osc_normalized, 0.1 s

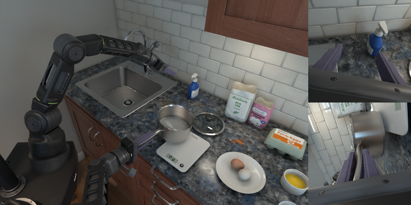R 495 177 1034, 70 71 -11, -9 -7 -99, 16. L 615 617 1113, 67 39 -63, 43 -90 -10, 73. Camera 504 -434 1687, 1 79 -61, 100 -2 -1

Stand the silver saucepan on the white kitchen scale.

[0.052, -0.114, 0.001, 0.005, -0.001, -0.033, 1.00, 0.065, -0.139, -0.023, -0.020, 0.021, -0.079, -0.32]
